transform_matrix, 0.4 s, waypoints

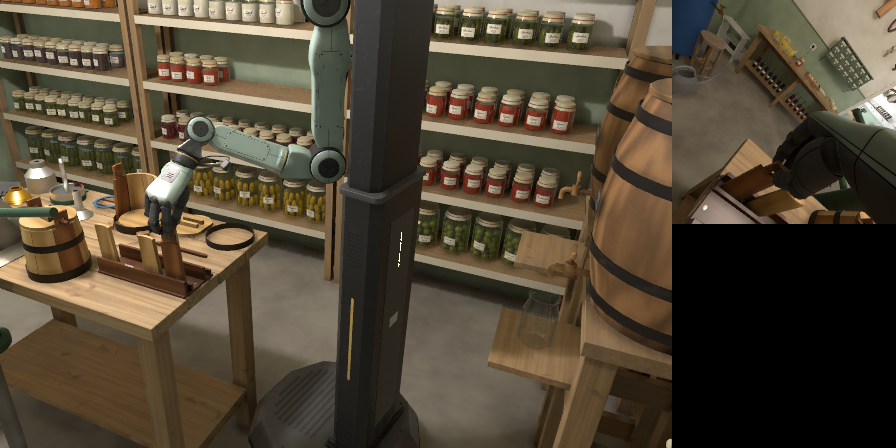R 306 349 198, 16 9 -98, -20 98 5, 5, tips 19 44 148, 31 66 150, 8 68 149, -13 49 77. Base. Camera -713 1124 837, 49 -75 -45, -83 -56 3
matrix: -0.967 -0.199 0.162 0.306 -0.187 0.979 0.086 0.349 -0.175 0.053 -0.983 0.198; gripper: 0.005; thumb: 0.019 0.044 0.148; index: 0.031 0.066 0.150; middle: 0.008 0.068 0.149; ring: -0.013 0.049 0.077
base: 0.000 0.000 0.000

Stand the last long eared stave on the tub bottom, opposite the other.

matrix: -0.967 -0.199 0.162 0.306 -0.187 0.979 0.086 0.349 -0.176 0.053 -0.983 0.200; gripper: 0.000; thumb: 0.021 0.061 0.142; index: 0.028 0.057 0.146; middle: 0.007 0.060 0.146; ring: -0.013 0.048 0.073
